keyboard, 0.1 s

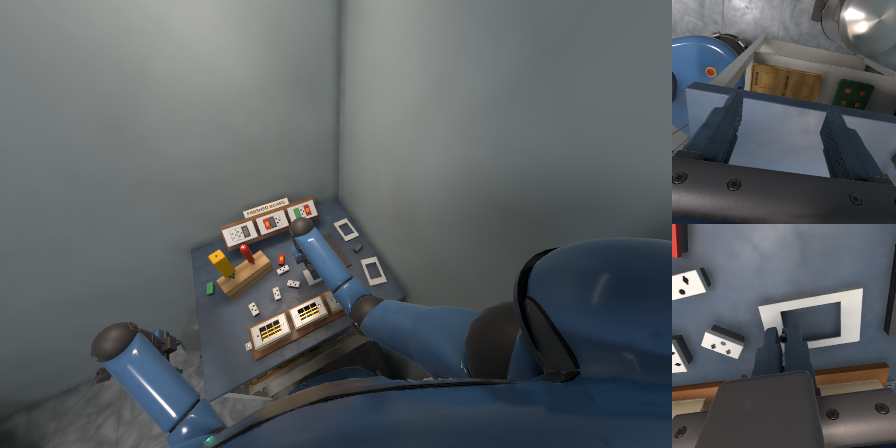R -106 774 429, 0 100 1, 88 -1 48, 8. L -472 757 108, 0 100 0, -44 0 90, 72. Base. Camera 851, 0 78 63, 100 0 0

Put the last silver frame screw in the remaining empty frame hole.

R> a12 r2 s20 x3
